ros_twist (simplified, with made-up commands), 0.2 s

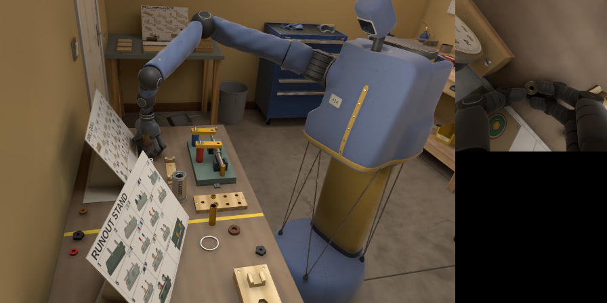R 817 -473 3, -1 -1 -100, -46 89 0, 10, tips 0 -20 159, 15 18 160, -15 8 159. Base. Camera 1328 717 845, -53 -66 -53, -81 58 8

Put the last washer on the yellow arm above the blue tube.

twist: {linear: {x: -0.017, y: 0.008, z: 0.120}, angular: {x: 0.00, y: 0.00, z: 0.00}}
gripper: {position: 0.000}
thumb: {thumb_x: 0.000, thumb_y: 0.000, thumb_z: 0.000}
index: {index_x: 0.000, index_y: 0.000, index_z: 0.000}
middle: {middle_x: 0.000, middle_y: 0.000, middle_z: 0.000}
cmd_vel: {linear: {x: 0.000, y: 0.000}, angular: {z: 0.00}}
